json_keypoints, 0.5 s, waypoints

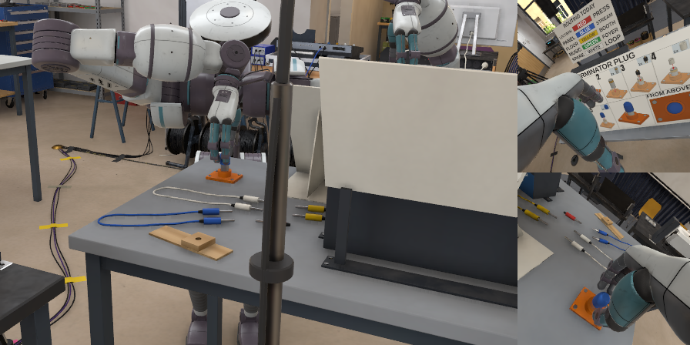R 565 10 68, -1 0 -100, 96 -27 -1, 37, tips 21 29 153, 33 86 155, 9 86 154. L 500 448 288, 1 0 -100, -100 0 -1, 119, tips 22 14 152, 30 -130 154, 6 -130 154. Base. Camera 2045 73 515, -95 2 -32, 0 100 3
{"right": {"points": [566.3, 10.1, 188.2, 537.3, 17.3, 68.6, 591.8, 2.3, 67.9], "thumb": [21.5, 29.4, 153.1], "index": [33.5, 86.3, 154.8], "middle": [8.9, 86.3, 154.4]}, "left": {"points": [498.6, 448.7, 407.8, 430.1, 448.5, 287.1, 569.1, 448.4, 288.4], "thumb": [21.5, 13.6, 151.9], "index": [29.9, -129.6, 153.6], "middle": [5.8, -130.1, 154.5]}, "base": [0.0, 0.0, 0.000]}

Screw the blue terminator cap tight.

{"right": {"points": [566.1, 6.9, 188.7, 543.7, -10.6, 68.8, 586.5, 26.2, 68.7], "thumb": [21.7, 29.5, 153.1], "index": [33.5, 86.5, 154.9], "middle": [8.9, 86.2, 154.4]}, "left": {"points": [500.1, 448.7, 407.7, 430.6, 448.7, 287.7, 569.6, 448.7, 287.7]}, "base": [-0.1, 0.1, 0.000]}
